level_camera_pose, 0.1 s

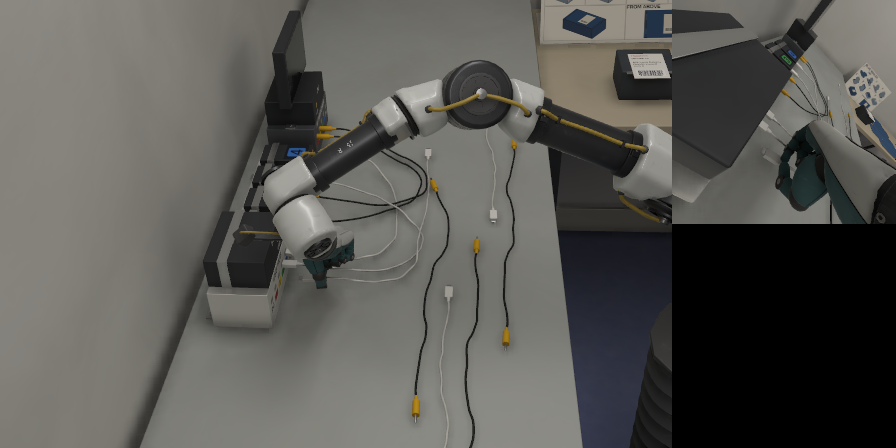R -94 926 1034, 5 100 0, 13 -1 99, 0, tips 17 40 107, 19 53 109, 6 45 63, -10 43 57, -22 42 52. Base. Camera 1815, -5 62 79, 100 8 0
R476731509505600500513499599000t500500500i500500500m500500500r500500500l500500500 B500500500

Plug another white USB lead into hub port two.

R472731510504600505514494599000t506528475i507472472
